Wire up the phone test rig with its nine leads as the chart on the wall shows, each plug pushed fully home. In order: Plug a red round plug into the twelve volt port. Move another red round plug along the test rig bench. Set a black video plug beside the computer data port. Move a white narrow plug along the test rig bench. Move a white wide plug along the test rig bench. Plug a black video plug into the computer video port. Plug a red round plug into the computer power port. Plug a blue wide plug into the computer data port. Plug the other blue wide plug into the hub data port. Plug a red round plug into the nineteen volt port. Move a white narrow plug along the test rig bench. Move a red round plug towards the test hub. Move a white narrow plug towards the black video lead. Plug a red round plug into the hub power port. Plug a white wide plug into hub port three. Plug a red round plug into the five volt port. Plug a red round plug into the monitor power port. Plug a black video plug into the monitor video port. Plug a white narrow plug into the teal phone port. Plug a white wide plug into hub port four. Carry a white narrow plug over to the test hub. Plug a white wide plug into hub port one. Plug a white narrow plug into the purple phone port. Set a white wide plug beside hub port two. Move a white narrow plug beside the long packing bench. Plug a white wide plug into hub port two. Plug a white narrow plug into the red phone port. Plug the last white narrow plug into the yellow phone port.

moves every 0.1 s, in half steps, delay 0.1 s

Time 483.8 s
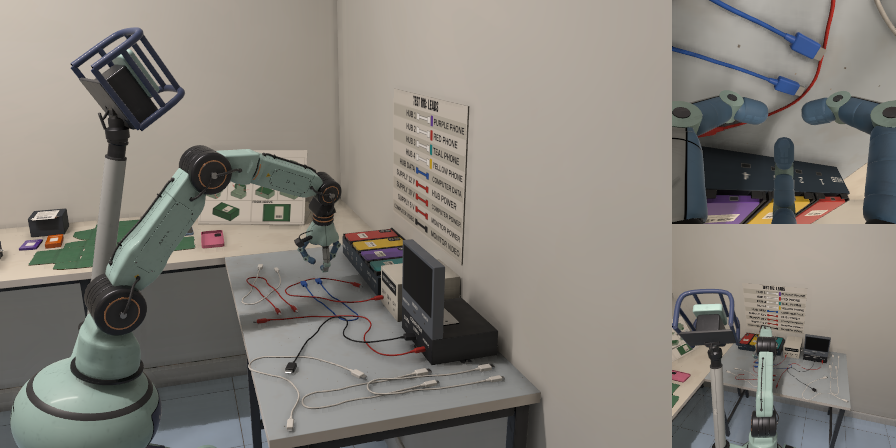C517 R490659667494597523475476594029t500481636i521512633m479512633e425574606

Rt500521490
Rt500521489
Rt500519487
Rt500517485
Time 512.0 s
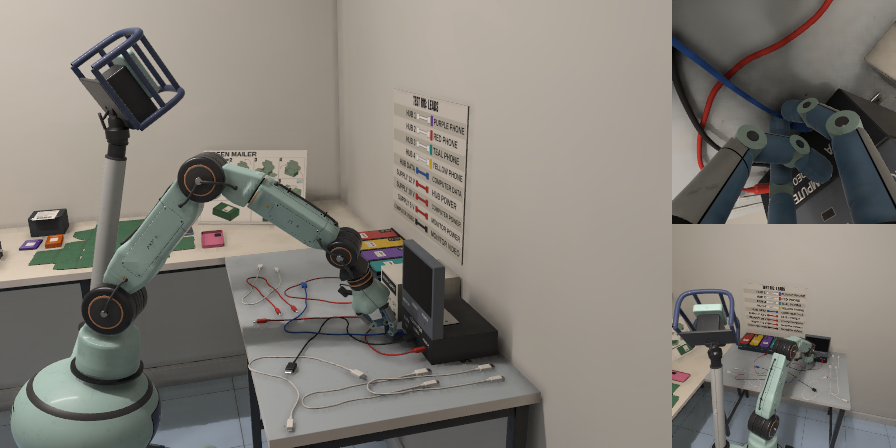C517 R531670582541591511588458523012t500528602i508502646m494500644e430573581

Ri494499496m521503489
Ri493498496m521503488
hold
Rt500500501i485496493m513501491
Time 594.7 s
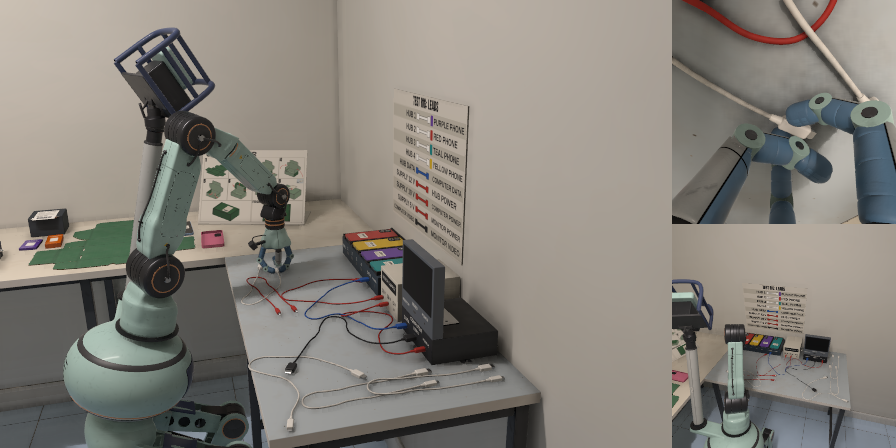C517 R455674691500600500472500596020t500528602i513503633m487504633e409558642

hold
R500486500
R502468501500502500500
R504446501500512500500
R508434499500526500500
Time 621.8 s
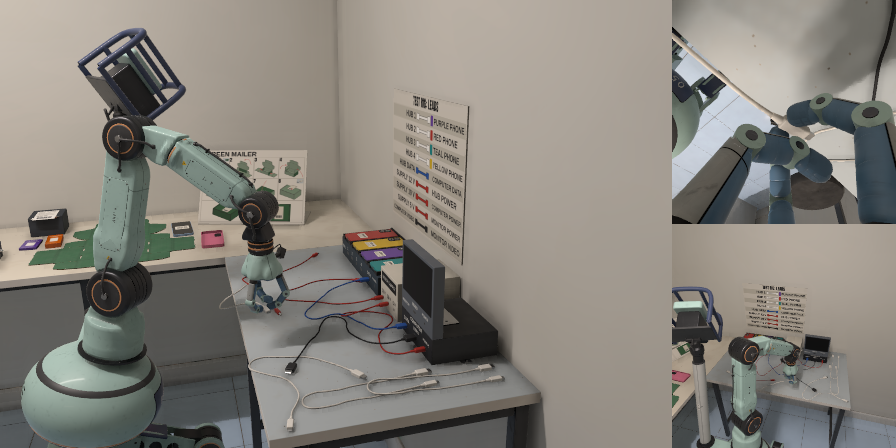C517 R457657581500600501548501412020t500528603i513504633m488502633e387555606

R505540437497540500500
R504530449498530499500
R503518468498518499500
R502510484498508499500
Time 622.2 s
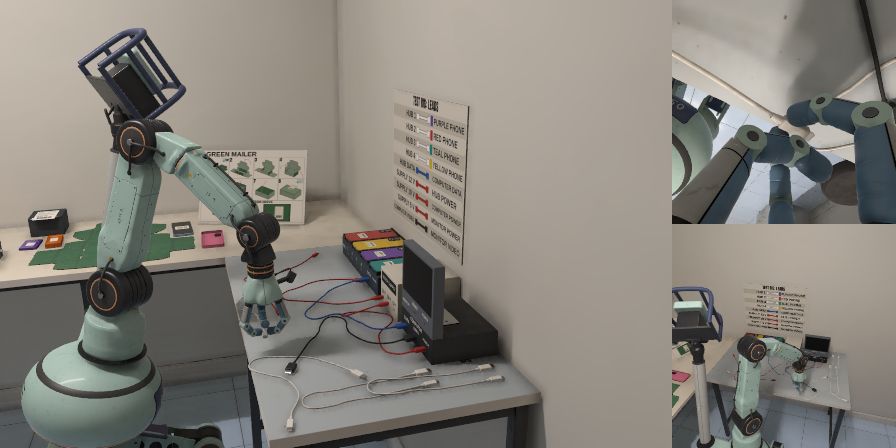C517 R458665569500600501523501403020t500528603i513504633m488502633e394556603

hold
hold
hold
hold
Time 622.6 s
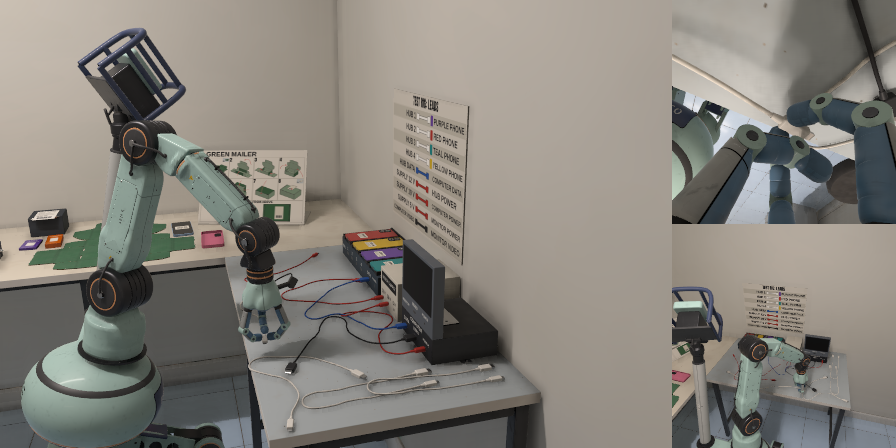C517 R458665568500600500521500402020t500528603i513504633m488502633e394556602

R498504516
R498506530
R498504523
hold
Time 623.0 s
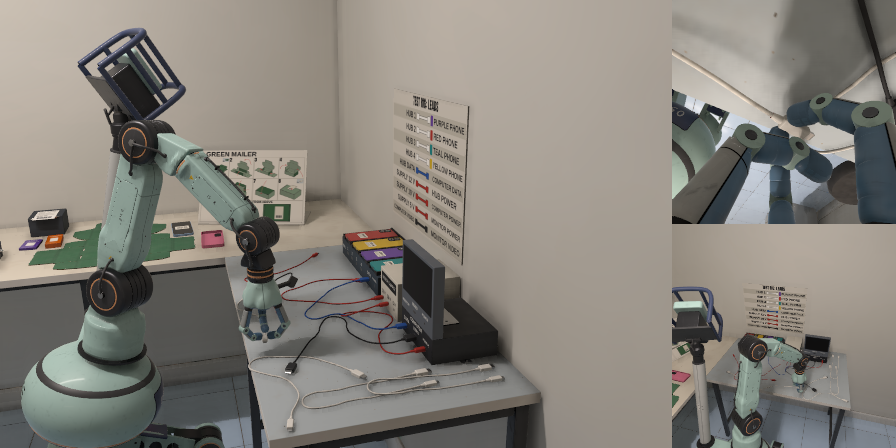C517 R458666572500600500522500402020t500528603i513504633m488502633e393556603

hold
hold
R500508500
R500518500
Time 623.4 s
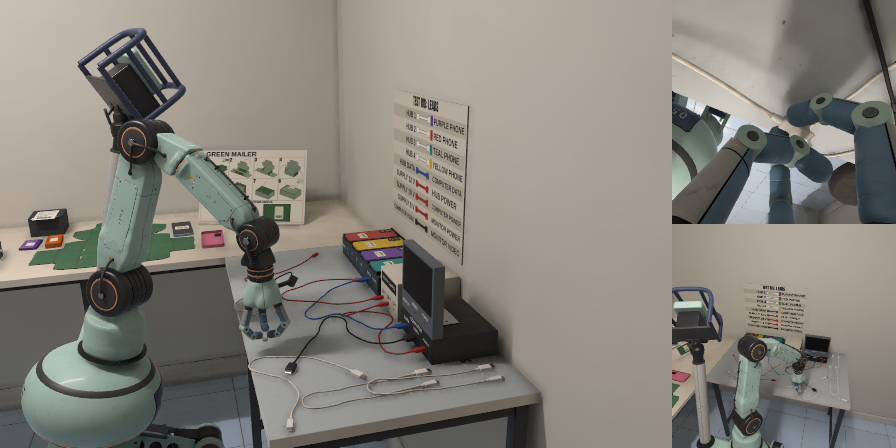C517 R458667572500600500521500402020t500528603i513504633m488502633e393556603

R500528500
R499532502
R499528502
R500518500
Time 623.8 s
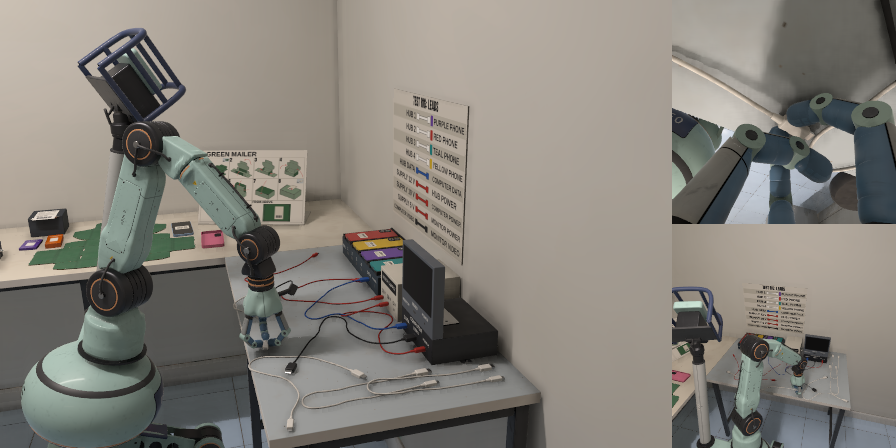C517 R458673572500600500521500402020t500528603i513504633m488502633e397557602

R500508500
hold
hold
Rt500500497i509506501m491506501
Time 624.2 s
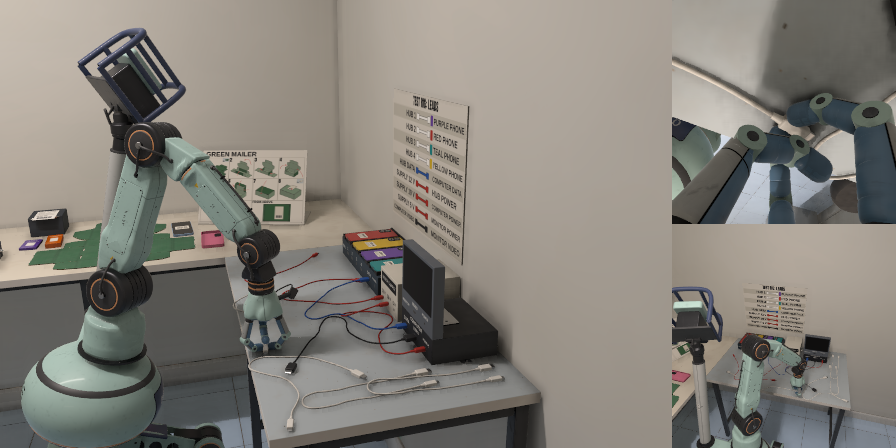C517 R458674572500600500522500402020t500528603i513504633m488502633e397557602

Rt500500498i514511508m487512508
Ri513512508m487513508
Ri507508506m492509506
Rt500500501i503505505m495506505
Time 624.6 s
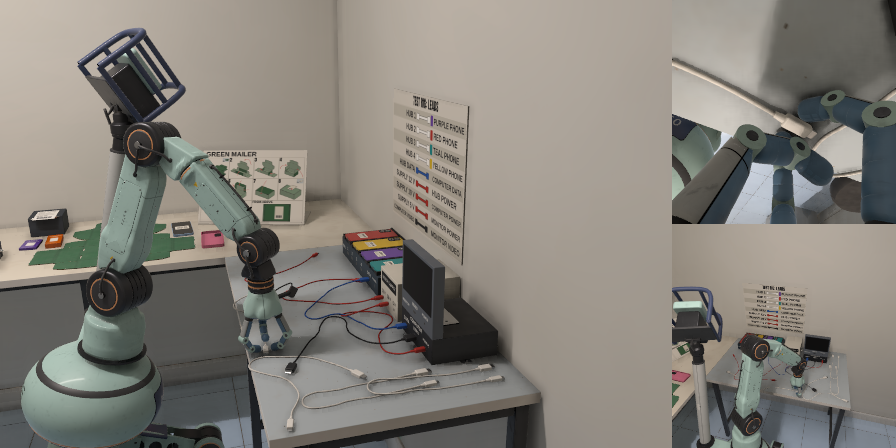C517 R458673572501600500522500402033t500528601i520511637m481511637e397557602

Ri500501504m498502504
Rt500500501i497498503m501498503
Rt500500501i496496503m503496503
Ri495495502m505494502
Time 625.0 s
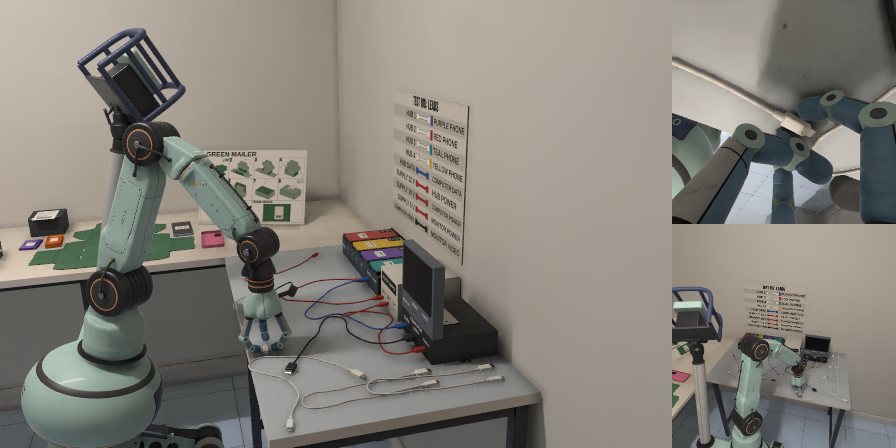C517 R458673572501600500522500402030t500528602i517509638m482509638e397557602

hold
hold
hold
hold
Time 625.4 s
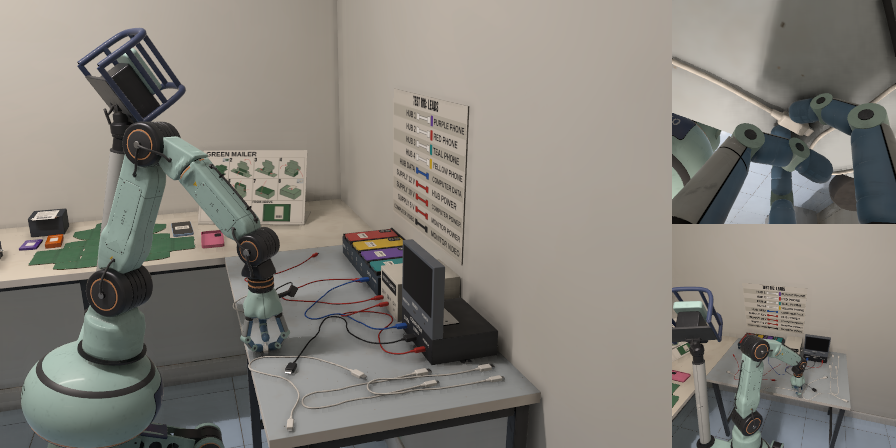C517 R458673572501600500522500402022t500528602i513506638m487504638e397557602

R499482502t500500499i506504503m494505503
R503454507500498500500t500501500i502501501m498502501
R516438536500484500500t500492507i500501497m500501497
R526444573500472500500t500468522i506505494m494505494
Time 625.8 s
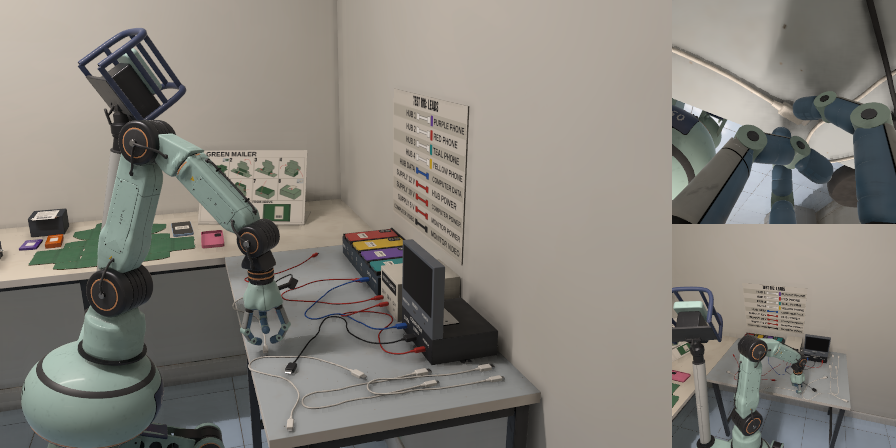C517 R459665575501600500526500403025t500527604i516507639m484506639e392556604

R536464597500462500500t500464524i506505495m495505495
R542484609502458501500t500467518i504503496m496504496
R544498610502454501500t500478510i500501498
R543500612503450500500t500486505m501500499
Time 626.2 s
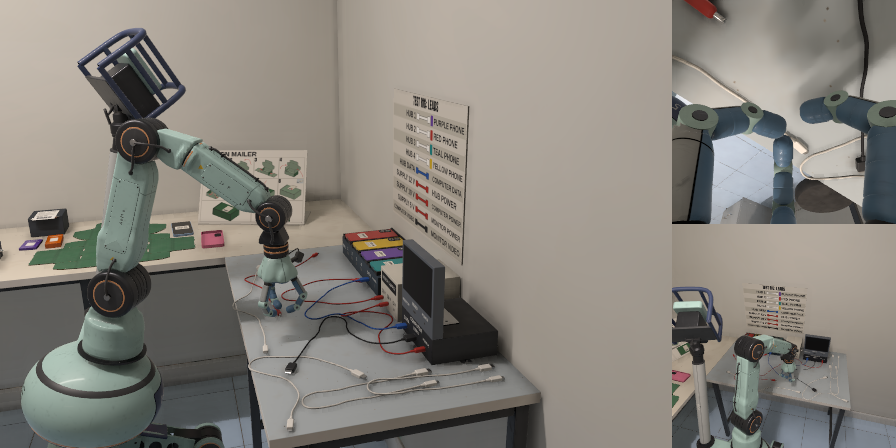C517 R468660597500600499554499416024t500486630i520511633m480511633e392556605

R540498610503450500500
R541498611503448500500m501500500
R542500609503446500500t500498501
R541500608503448500500t500499501
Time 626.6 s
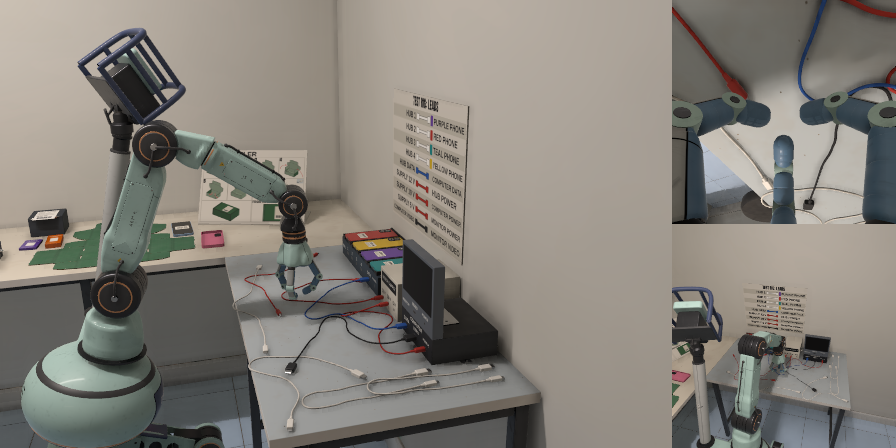C517 R476659618500600500579499439028t500479632i520511633m481511633e398558607

R541500608502448501500
R541500608502450501500
R541500611503452500500
R542498609501454498500
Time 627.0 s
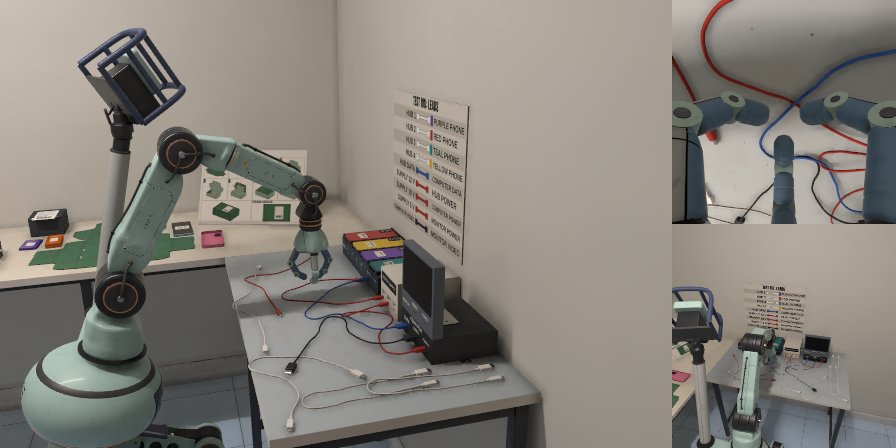C517 R486659644500600500597500477028t500478633i520511633m481511633e411565615

R543498612501456498500
R539500607503462500500
R531500581503474500500
R520500554501484498500
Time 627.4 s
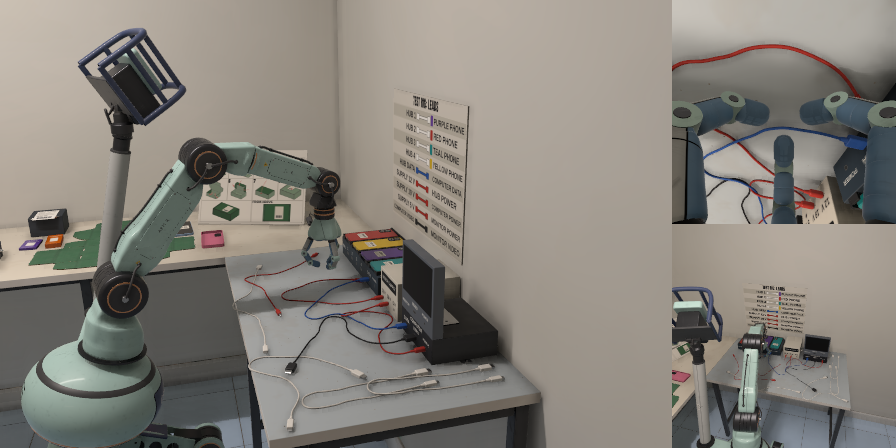C517 R494658666499600500600501504028t500478633i520511633m481511633e421574625

R512500528
hold
hold
hold
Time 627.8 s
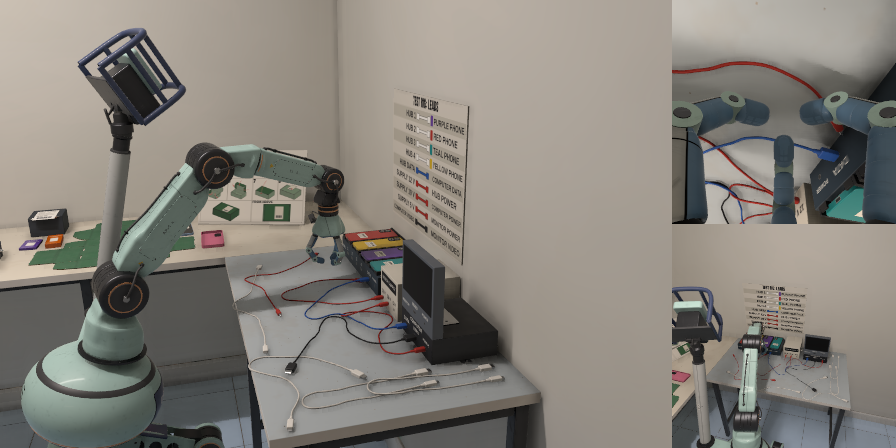C517 R496658669500600500600500507028t500478633i520511633m481511633e423576627

Rt500506506
Rt500509503
Rt500515494
Rt500516492
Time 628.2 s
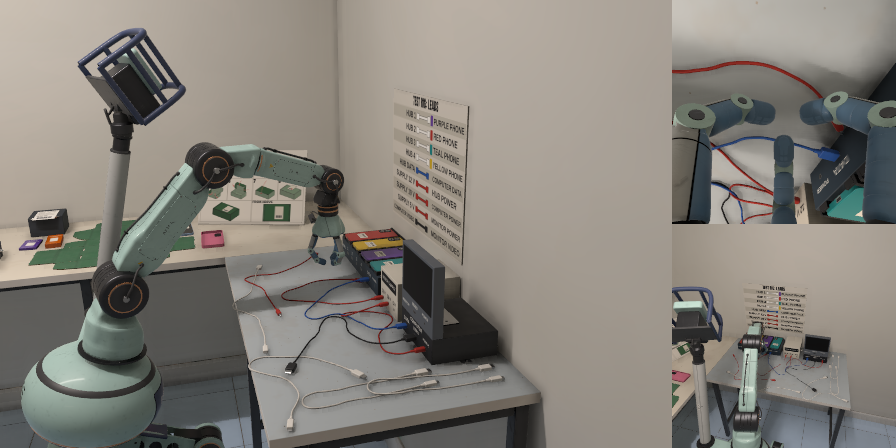C517 R496658669500600500600500507022t500488634i520511633m481511633e423576627

Rt500516491
Rt500515490
Rt500514489
Rt500513488
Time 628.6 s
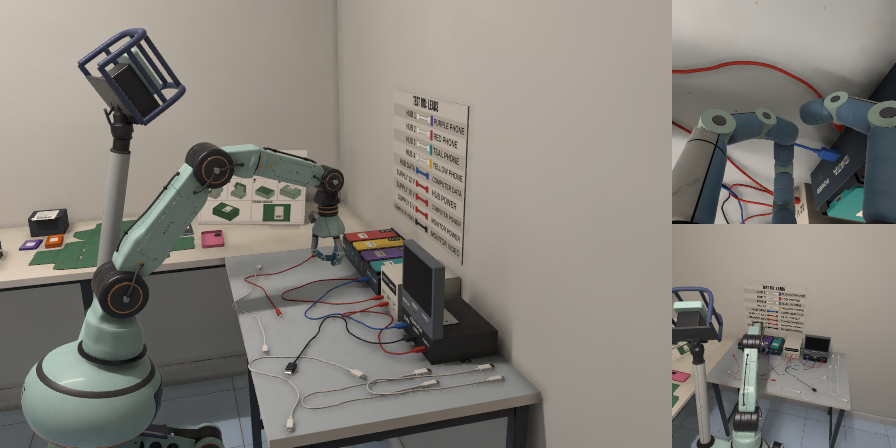C517 R496658669500600500600500507019t500508621i520511633m481511633e423576627

Rt500512488
Rt500511487
Rt500510488
Rt500508490
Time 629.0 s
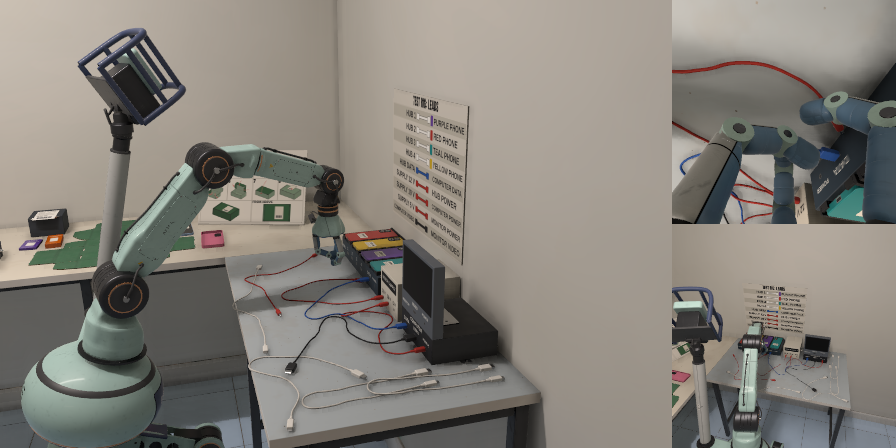C517 R496658669500600500600500507029t500523606i520511633m481511633e423576627

R499502502500498500500
R499510504500494500500
R497520508500488500500t500501500
R495532514502478501500t500501502
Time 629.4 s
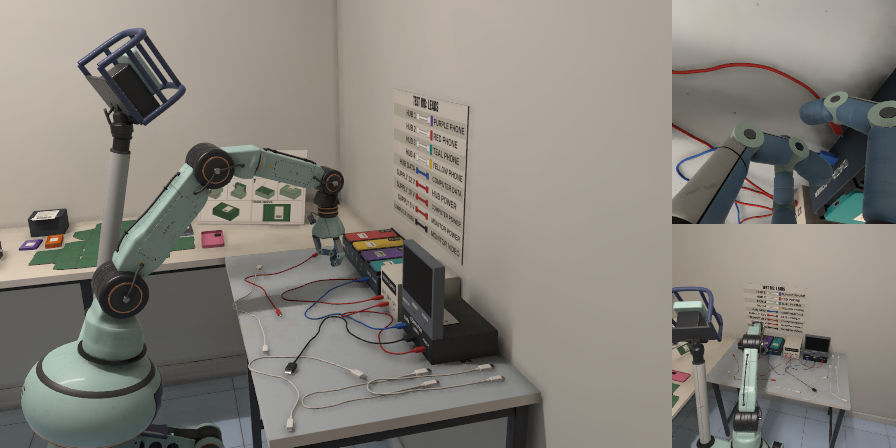C517 R495661670500600500599500512032t500528600i520511633m481511633e423576628

R493542520502468501500
R493550520500466500500
R495550514500472500500
R497540508501484498500
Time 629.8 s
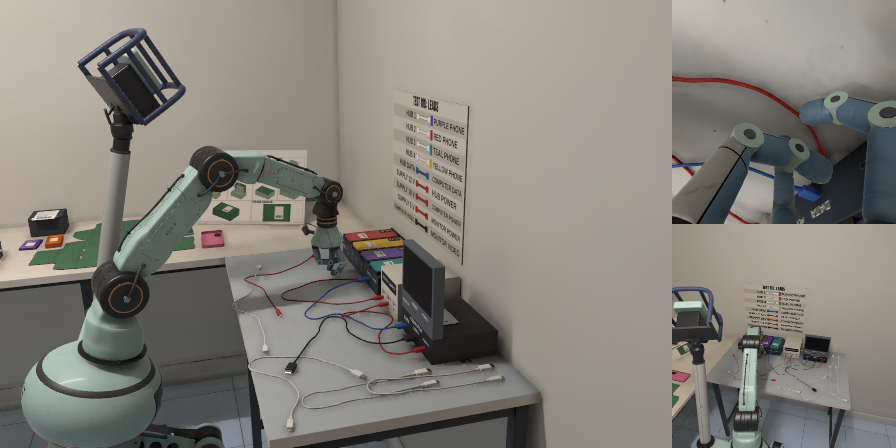C517 R494671674499600500594500534033t500528602i520511633m481511633e426579630

R498528503
R500516500500498500500
R500510500
R500508500
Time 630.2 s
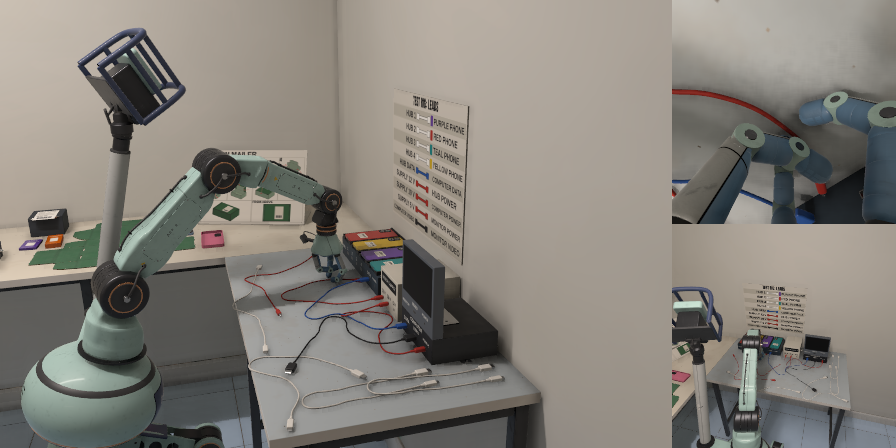C517 R494674674500600501593500537032t500528602i519511632m481510632e426580631

hold
Rm499501501
hold
hold
R498502499
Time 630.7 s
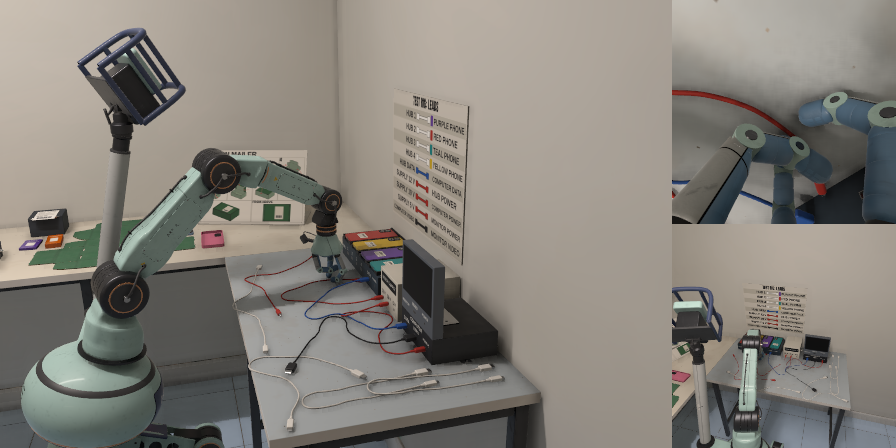C517 R494674674500600501593500537032t500528602i519511632m481511632e426580631

R498500499
R500500500
hold
hold
Ri495497502m505497502
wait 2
Ri500499501m500500501
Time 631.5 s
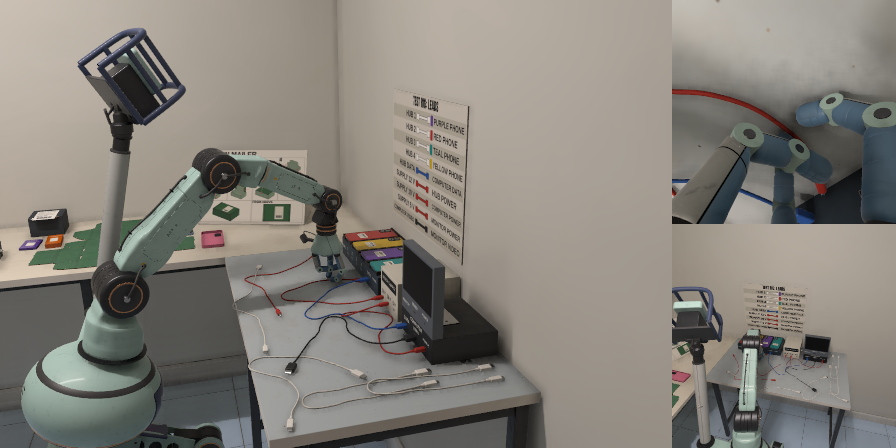C517 R494674674500600501593500537026t500528602i515509634m485508633e426580631

Ri503501502m498501502
Rm497501502
Ri505501503m496501503
hold
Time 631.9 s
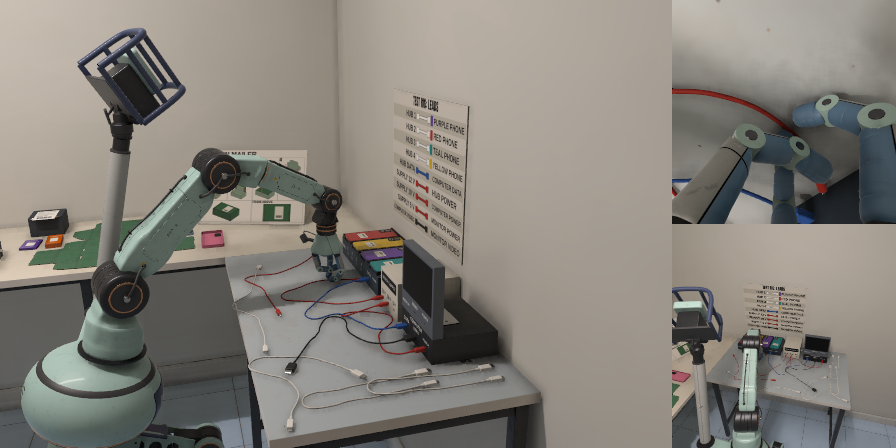C517 R494674674500600501593500537025t500528602i515508634m485508634e426580631

hold
R500502500
hold
R500502500
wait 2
Rt500500499i494498501m506497501
hold
Rt500500501i495498501m505498501
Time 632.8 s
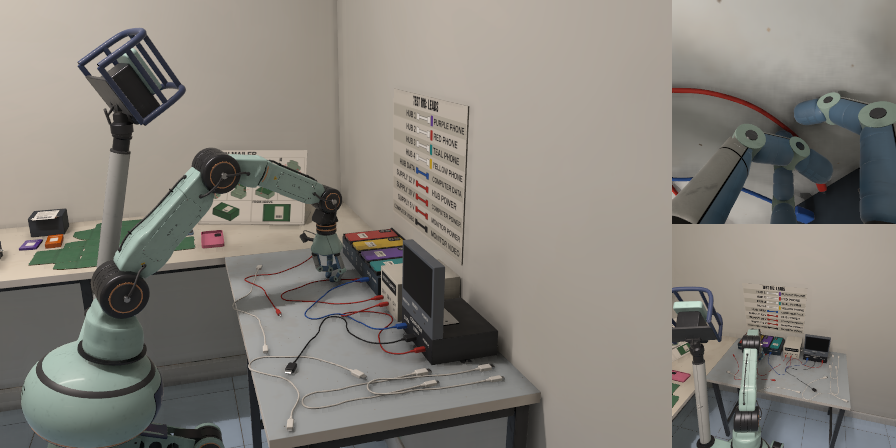C517 R494674674500600501593500537026t500529602i516508635m485508635e426580631

Rt500499500i500500502m500500502
Rt500499498i503501503m497502503
Ri505501503m495502503
Rt500500498i506501503m494502503
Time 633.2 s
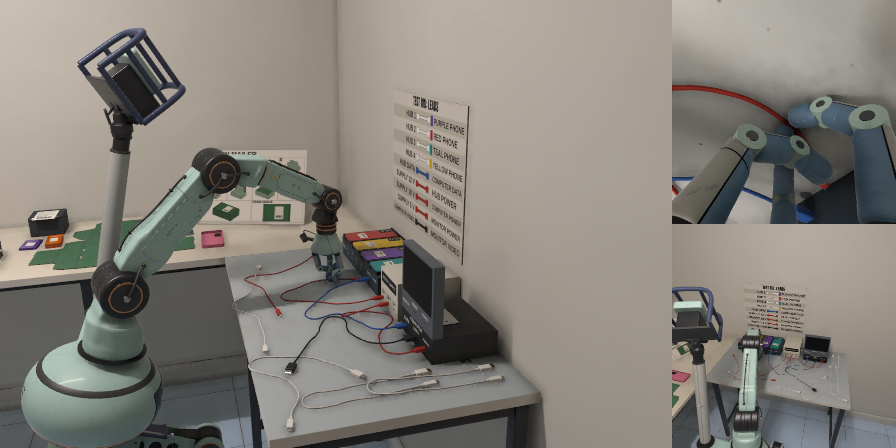C517 R494673674500600501593500537019t500528600i511506636m490506636e426580631

hold
hold
hold
hold
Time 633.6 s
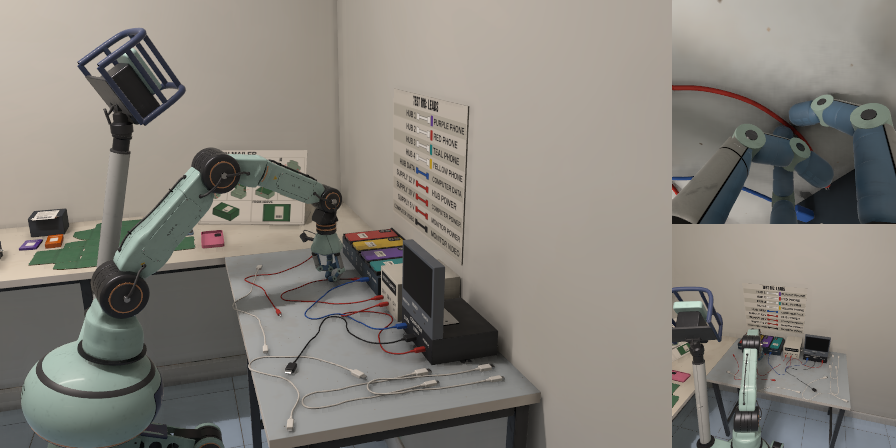C517 R494673674500600501593500537021t500528599i513506636m488506636e426580631

R500504500
R500502500
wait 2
Rt500499499i494498501m506498501
Ri493498500m507497500
Rm506498500
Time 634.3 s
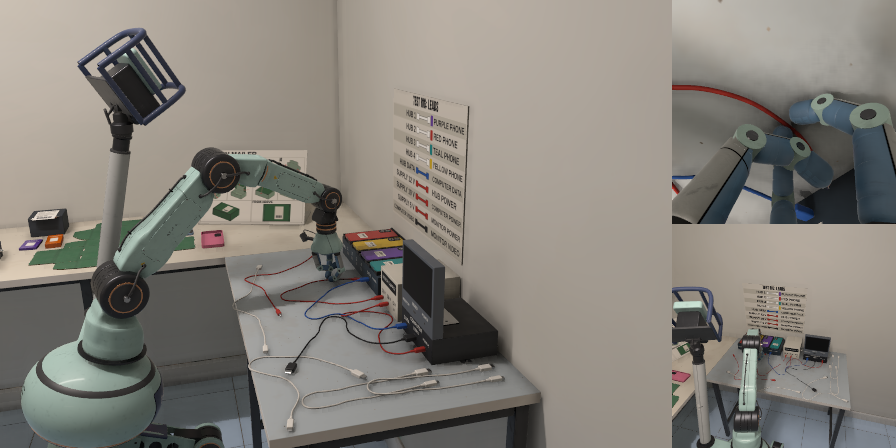C517 R494673674500600501593500537017t500527598i510505637m490505637e426580631

Rt500500501i499500501m501500501
Ri503501503m497501503
Rm496501503
Rt500501502i505501504m494502504
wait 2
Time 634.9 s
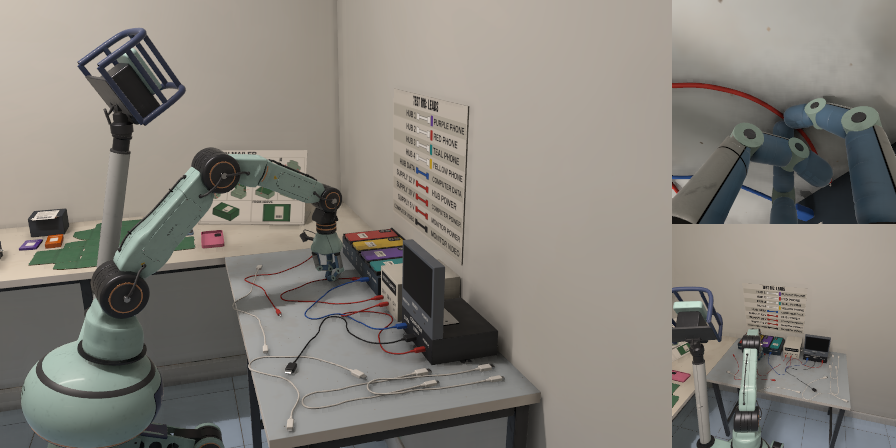C517 R494673674500600501593500537015t500528600i508504637m492504637e426580631

hold
hold
hold
R500502500
R500498500
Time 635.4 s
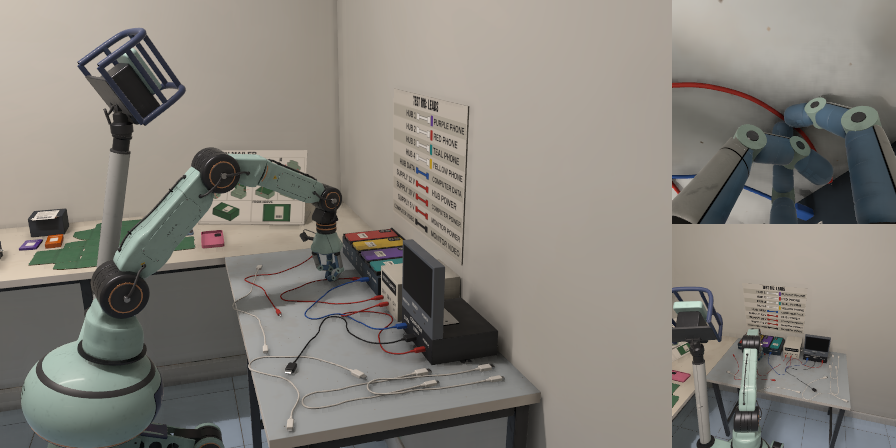C517 R494673674500600501593500537016t500528601i509504638m491504638e426580631

R500490500
R500480500i501500501m499501501
R500470500
R500468500t500500501i499500500
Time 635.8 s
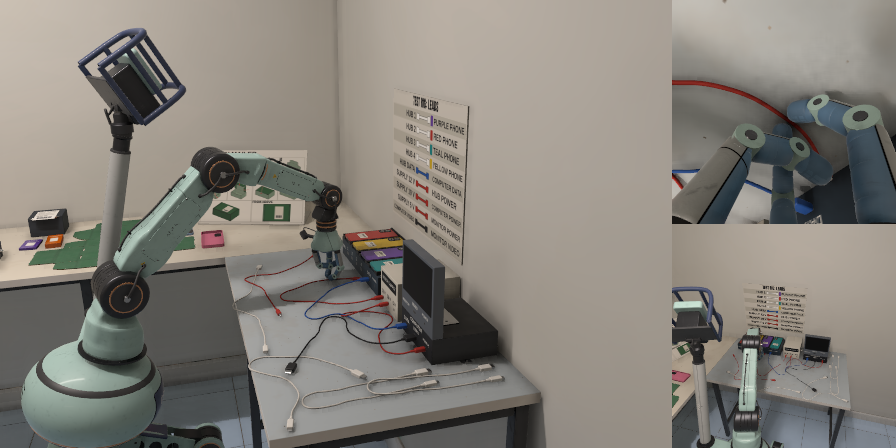C517 R494670674500600500593500537020t500528601i512505640m488506640e425579630

R500480500
Rt500499498
hold
R500500500
Rt500500499
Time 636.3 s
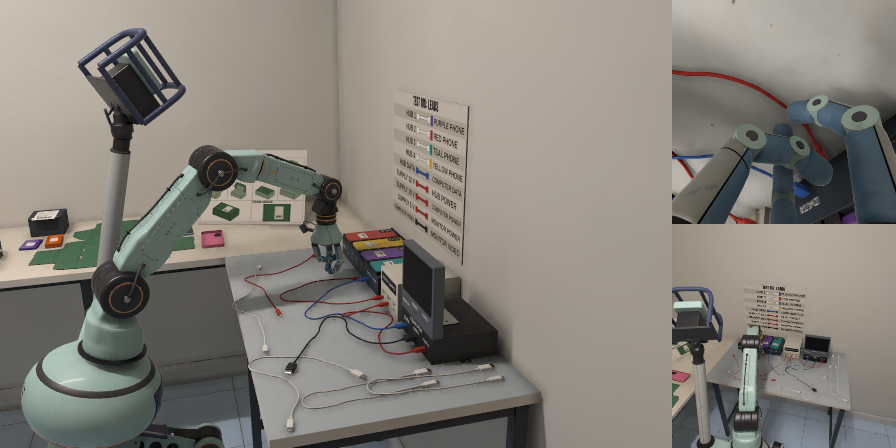C517 R494666674500600500593500537019t500527599i511505640m488506640e424578630

hold
Rt500500501
hold
Rt500501502
Rt500501502
R497500500
R490504500t500499498
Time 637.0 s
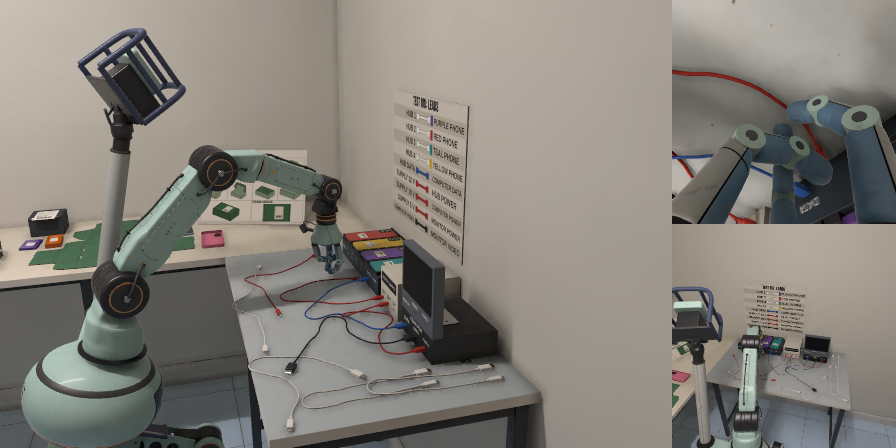C517 R494666674500600500593500537020t500528601i511505640m488506640e424578630

R480510500
R467516501
R456516503498502499500
R453512508
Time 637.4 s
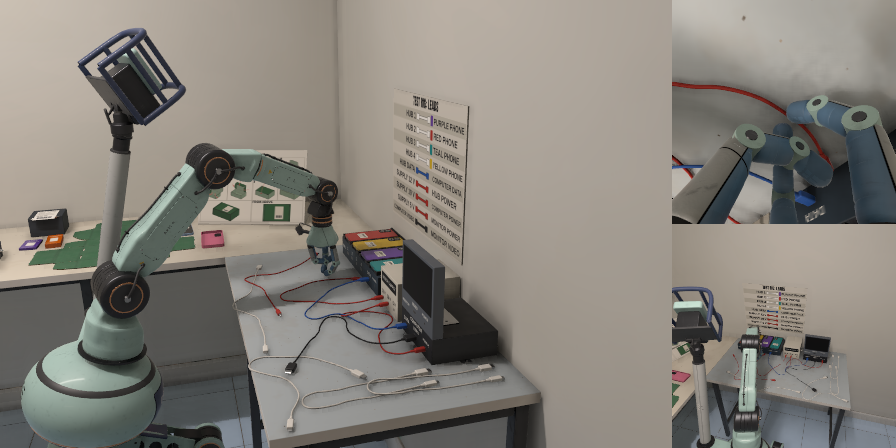C517 R490668675500600500593500537019t500527599i511505640m488506640e422576629

R449510513
R451508514t500501501
R456506513
R469504510t500501502
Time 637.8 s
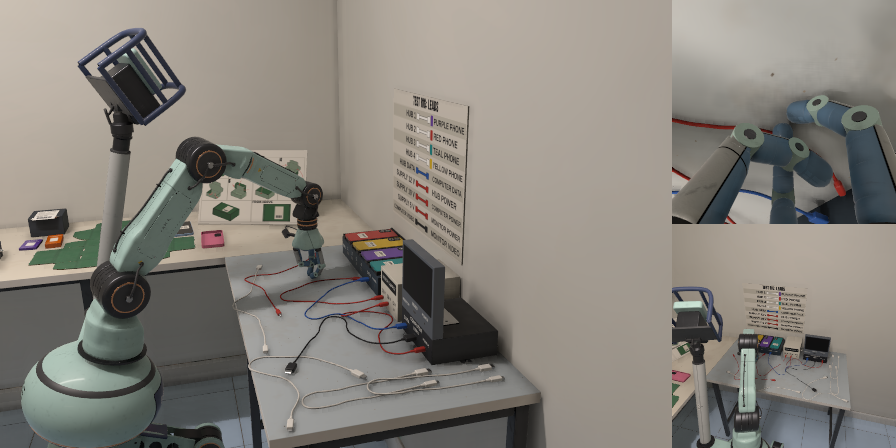C517 R478671677501600500593500536019t500528600i511505640m488506640e416571628

R481502506t500500501
R490502503t500499498
R497500500
hold
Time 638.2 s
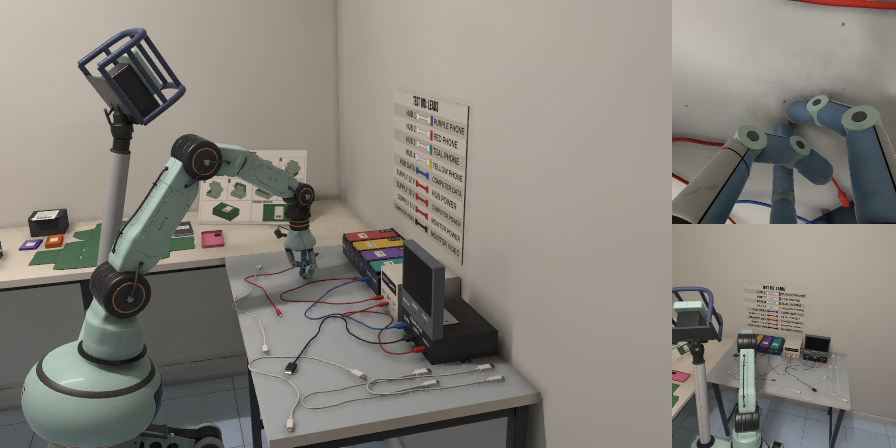C517 R474671679500600500593500536019t500528600i511505640m488506640e415571628

hold
Ri505504504m497503504
Rt500500501
Rt500501502i504504504m497503504
Ri504503503m496503503
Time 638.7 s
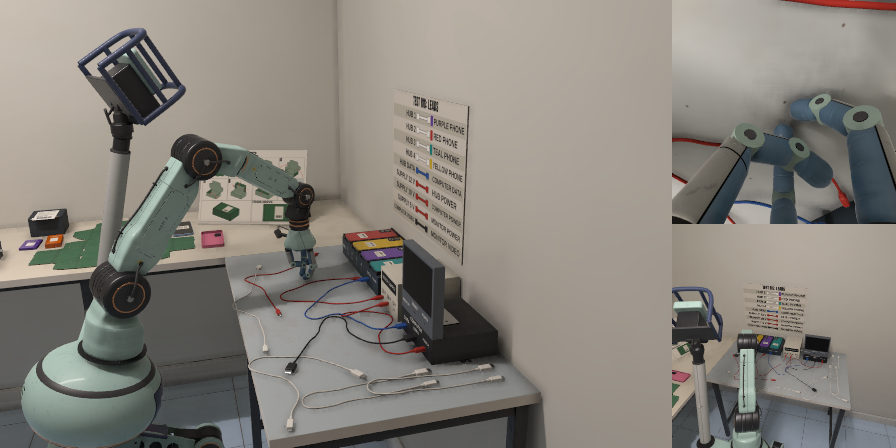C517 R474671678500600500593500536025t500527599i515508644m485508644e415571628

Rt500501502i504503503m495503503
Rt500501502i504503503m494503503
Ri505503503m494504503
Rt500500501i505503503m494504503
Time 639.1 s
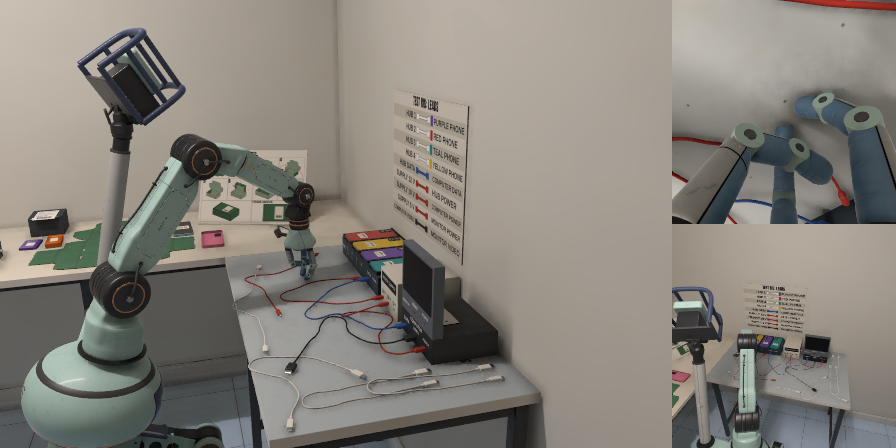C517 R474671678500600500593500536029t500529602i517510646m483510646e415570628

Ri506503503m494504503
Ri507504503m494503503
hold
hold
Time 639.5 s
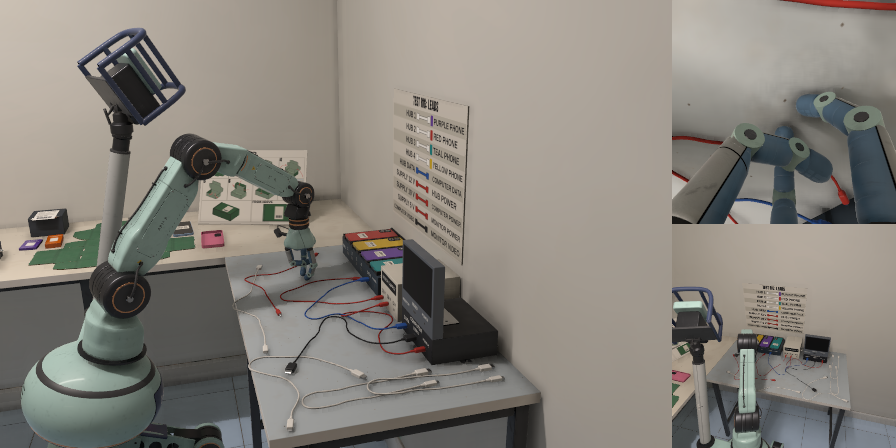C517 R474670678501600500593499536032t500528603i519511647m481511647e415570628

R502488501i499500500m501500500
R506468499
R533454489500510500500t500488512i502501497m497502497
R563452477500520500500t500467524i508504494m492504494
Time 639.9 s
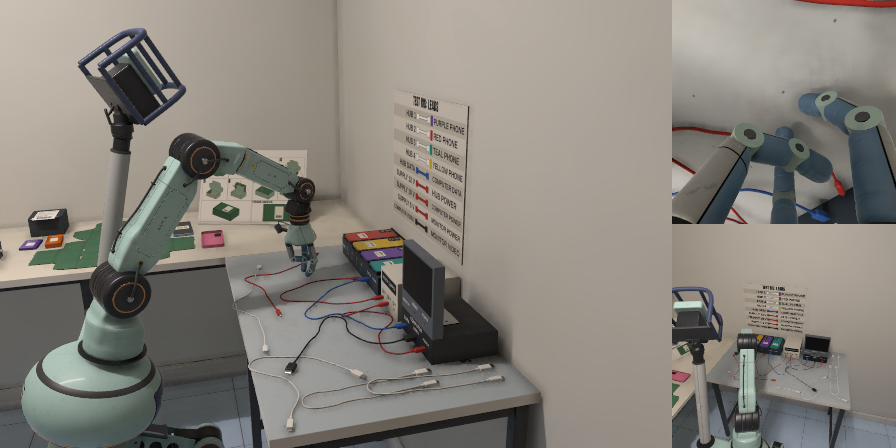C517 R477664678501600500594499533031t500526606i519511647m481511647e414570627

R584468469499524502500t500462522i509505491m491505491
R584486469499526502500t500470514i506503489m494503490
R566494476500520500500t500480509i501500491m499500491
R546496484500512500500t500488506i497498495m503498495
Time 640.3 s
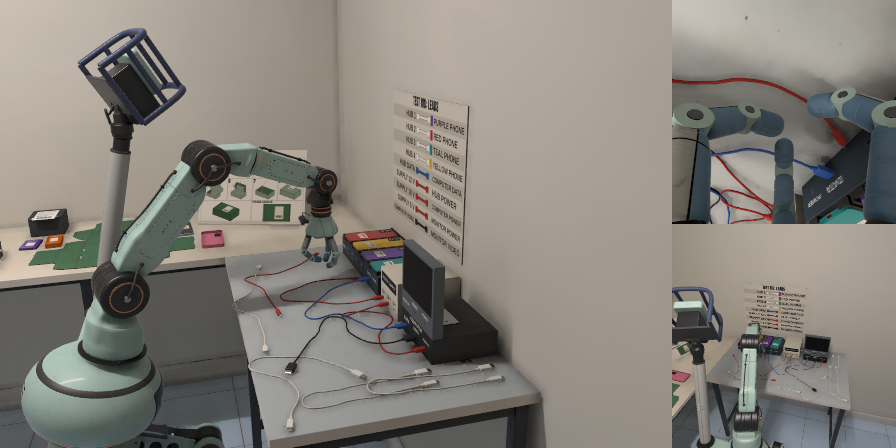C517 R494659671499600500599501517033t500486630i526515635m474515635e422576628

R521498491i495497498m505497497
R507500497t500497500i494497499m506497499
hold
Rt500499500
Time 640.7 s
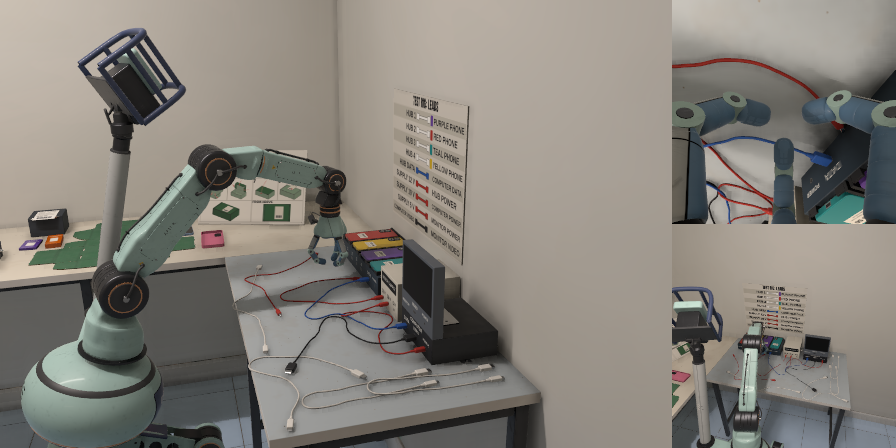C517 R497659670499600500599501514029t500479632i520512632m480512632e424577628

Rt500509501
Rt500507504
Rt500513497
Rt500516491
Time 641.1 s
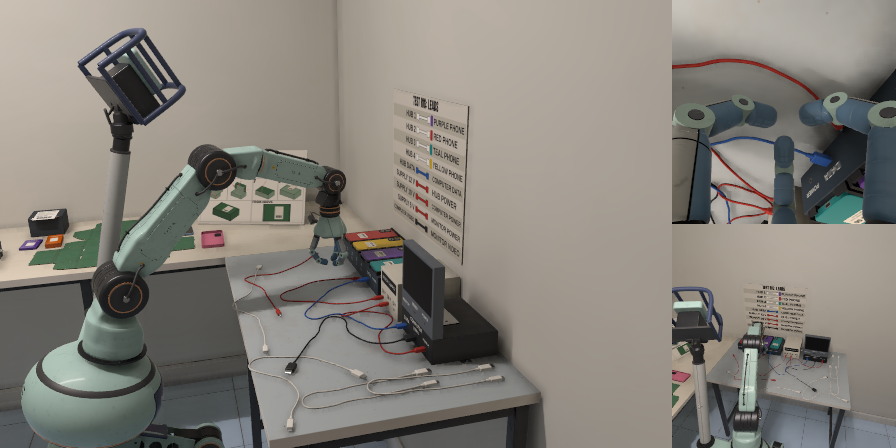C517 R497659670499600500599501515023t500486635i519511632m481511632e424577628

Rt500516491
Rt500515490
Rt500514489
Rt500513488
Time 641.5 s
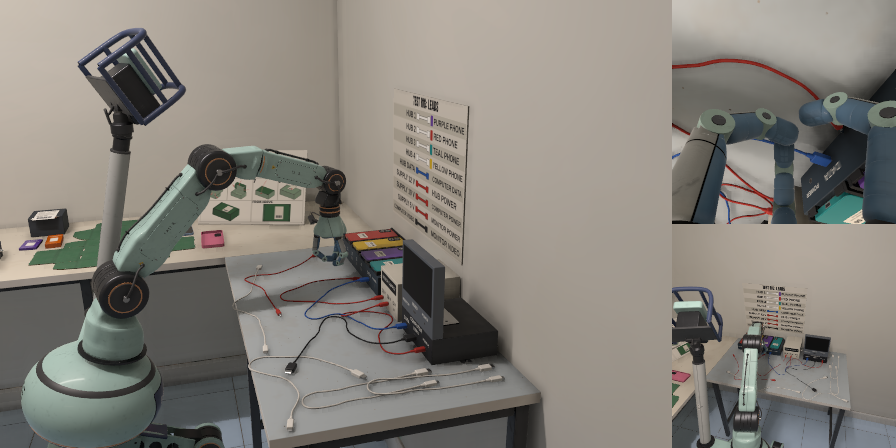C517 R497659670499600500599501515019t500508621i519511632m481511632e424577628

Rt500512487
Rt500511488
Rt500510488
Rt500508490
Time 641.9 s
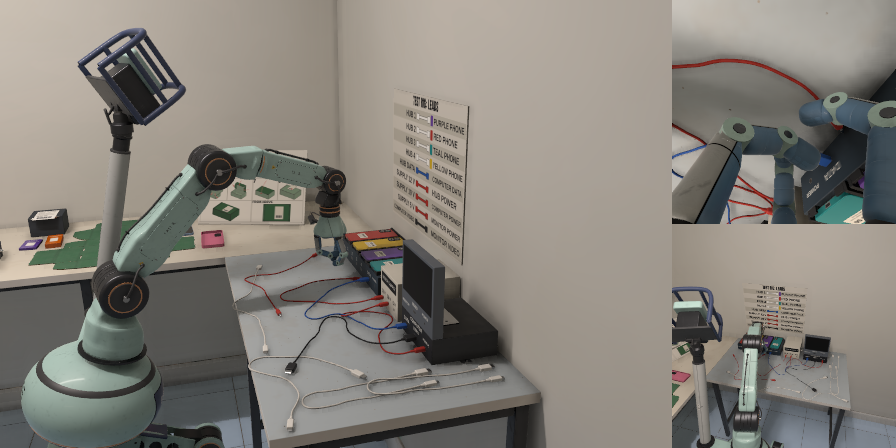C517 R497659670499600500599501515029t500523605i519511632m481511632e424577628

Rt500505494
R500502500t500502498
R498510503500494500500t500501500
R496520509501488498500t500500501
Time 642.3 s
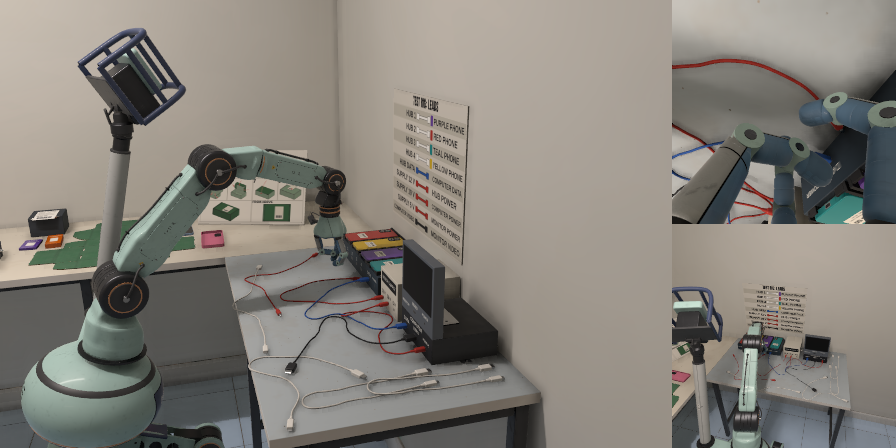C517 R496660670499600500599501516032t500528600i519511632m481511632e424577628

R492532514501478498500t500500502
R491542516500468500500t500500502
R491546516500466500500
R493544513501472498500
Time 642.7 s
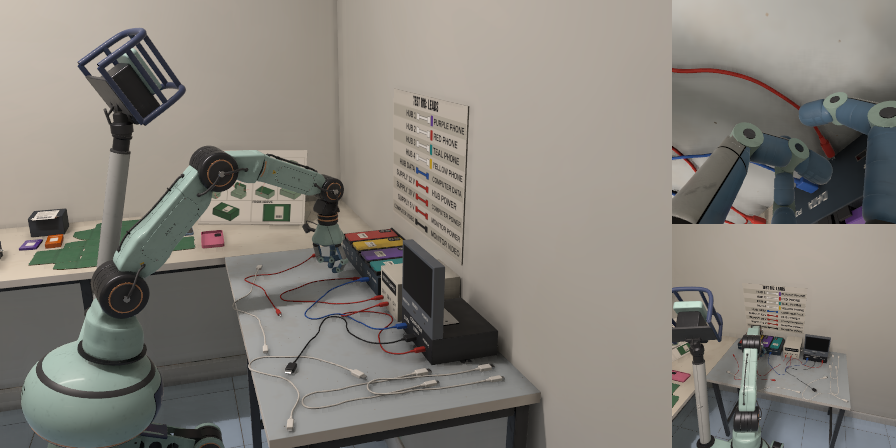C517 R495668674500600500593500536032t500528602i519511632m481511632e425579630

R497538505501484498500
R499526502
R500516500
R500510500
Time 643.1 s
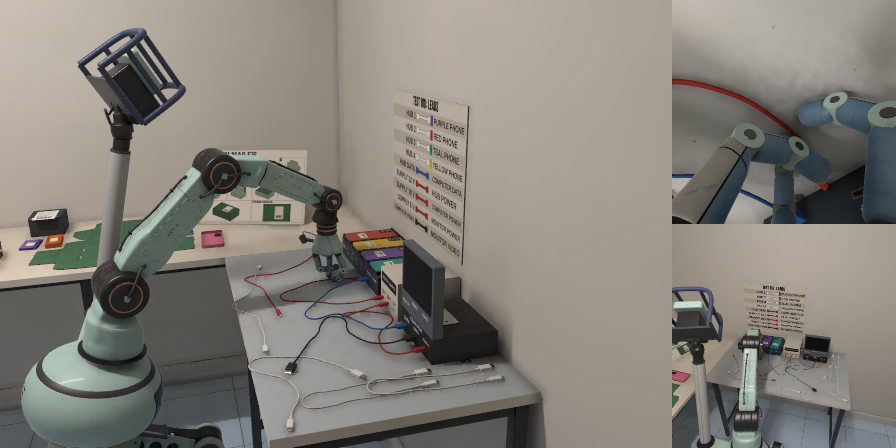C517 R494674675500600500590499543032t500528602i519511632m481511632e426580631

hold
hold
hold
R500504500
R500500500
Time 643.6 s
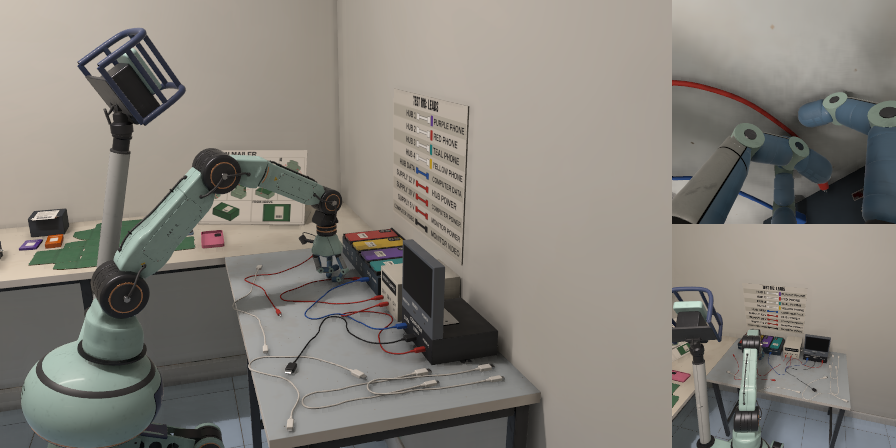C517 R494674675501600500590499543032t500528602i519511632m481511632e426580631

hold
hold
Ri495497502m505497502
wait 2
Ri500500502m500500502
